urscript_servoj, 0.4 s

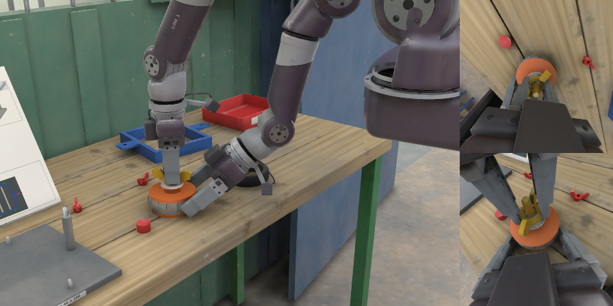R joints -35 54 68 45 0 -37 0, 485 111 821, 64 45 -62, 58 -82 0, 92. L joints -8 49 38 61 -1 32 49, 511 129 874, 1 1 -100, 65 -76 0, 31. Torso joints 809. Base. Camera -71 905 1312, 46 -80 -38, -87 -50 -1
servoj([-0.6122, 0.9343, 1.1797, 0.7840, -0.0070, -0.6540, 0.0021]) # right
rq_move(6) # right
servoj([-0.1362, 0.8605, 0.6654, 1.0573, -0.0126, 0.5521, 0.8571]) # left
rq_move(171) # left
set_torso([0.809])
set_base([0.000, 0.000, 0.0000])

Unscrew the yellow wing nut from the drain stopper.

servoj([-0.6142, 0.9423, 1.1723, 0.7803, 0.0009, -0.6388, -0.0047]) # right
rq_move(41) # right
servoj([-0.1349, 0.8632, 0.6661, 1.0623, -0.0033, 0.5373, 1.5046]) # left
rq_move(93) # left
set_base([0.000, 0.000, -0.0002])
